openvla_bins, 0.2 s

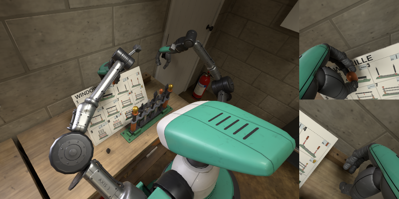R 68 -194 888, -16 69 70, -72 -57 40, 25, tips 15 27 125, 23 67 125, 6 67 125, -10 40 66, -22 39 60. L -171 -93 750, -2 56 83, 81 49 -32, 15, tips 15 -31 124, 24 -61 125, 6 -61 125, -10 -41 58, -20 -37 56. Base. Camera 815, 15 -69 -71

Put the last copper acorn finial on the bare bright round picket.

128 128 128 128 128 128 66 128 128 128 128 128 128 128 128 128 128 128 128 128 128 128 164 138 137 125 142 143 0 128 128 128 128 128 128 128 128 128 128 128 128 128 128 128 128 128 128
